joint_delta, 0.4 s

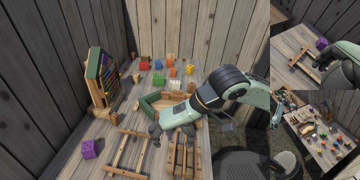R joints -18 19 102 -16 -87 23, 659 151 177, 0 0 -100, 99 -16 0, 81, tips 20 5 149, 30 103 150, 8 107 150, -13 48 80. Torso joints 763. Base. Camera 738 463 637, 6 -80 -59, -99 -1 -10

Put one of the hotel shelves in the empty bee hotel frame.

R517439471472572570468t500517500i501482500m500482500r500500500
